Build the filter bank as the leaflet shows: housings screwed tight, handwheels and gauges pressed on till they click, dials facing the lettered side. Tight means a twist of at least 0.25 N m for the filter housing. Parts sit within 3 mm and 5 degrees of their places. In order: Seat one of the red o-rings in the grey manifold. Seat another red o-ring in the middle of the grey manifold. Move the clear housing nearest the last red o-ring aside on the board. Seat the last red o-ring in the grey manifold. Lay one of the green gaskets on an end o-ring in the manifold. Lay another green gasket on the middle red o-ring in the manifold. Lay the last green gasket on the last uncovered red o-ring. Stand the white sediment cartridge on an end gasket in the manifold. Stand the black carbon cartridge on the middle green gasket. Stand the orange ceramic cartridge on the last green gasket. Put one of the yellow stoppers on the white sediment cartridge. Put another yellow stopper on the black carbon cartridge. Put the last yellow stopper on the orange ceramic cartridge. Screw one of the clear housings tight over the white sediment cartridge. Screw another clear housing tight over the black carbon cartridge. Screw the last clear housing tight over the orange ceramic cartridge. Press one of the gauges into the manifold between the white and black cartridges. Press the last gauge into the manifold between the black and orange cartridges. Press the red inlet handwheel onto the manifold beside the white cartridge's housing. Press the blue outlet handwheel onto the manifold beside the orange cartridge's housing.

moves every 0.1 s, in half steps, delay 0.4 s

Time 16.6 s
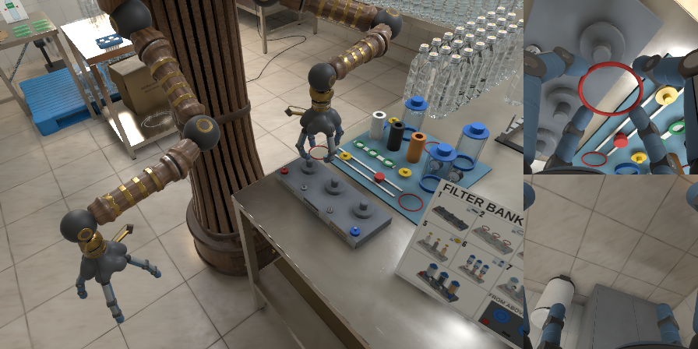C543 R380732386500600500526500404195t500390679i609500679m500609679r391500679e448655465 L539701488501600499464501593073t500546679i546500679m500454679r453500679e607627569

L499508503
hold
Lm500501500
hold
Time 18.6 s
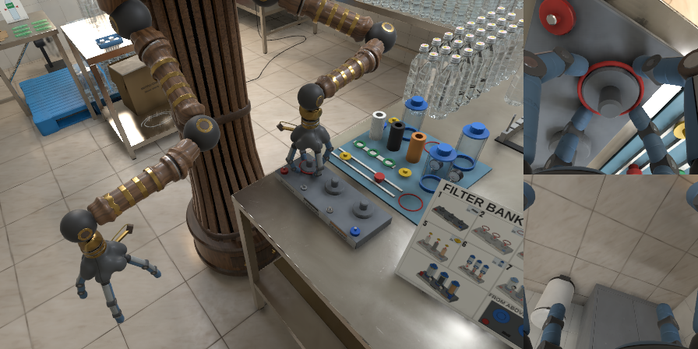C543 R380732386500600500526500404195t500390679i609500679m500609679r391500679e448655465 L533716488500600499466501594075t500547679i547500679m500453679r453500679e602637566

L498500501500498500500t500501500i501500500m500499500r499500500
L500496500t500502500i502500500m500498500r498500500
L501480502t500503500i503500500m500497500r497500500e506484494
L506460498500502500500t500503500i503500500m500496500r496500500
L531450485t500505500i505500500m500495500r496500500
L557450471
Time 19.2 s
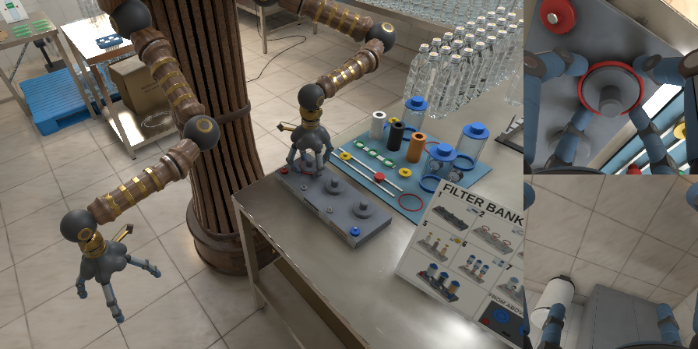C543 R380732386500600500526500404195t500390679i609500679m500609679r391500679e448655465 L533716488500600499465500594076t500547679i547500679m500452679r452500679e602637565

L572454464
L574462463r499500500
L556484472e505476497
L533504484m500501500
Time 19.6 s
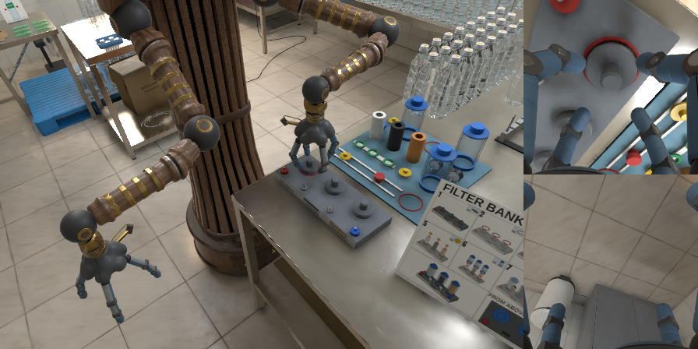C543 R380732386500600500526500404195t500390679i609500679m500609679r391500679e448655465 L538708485500600499466501594085t500552679i552500679m500448679r448500679e604632565

L513506494
L502502499
hold
hold
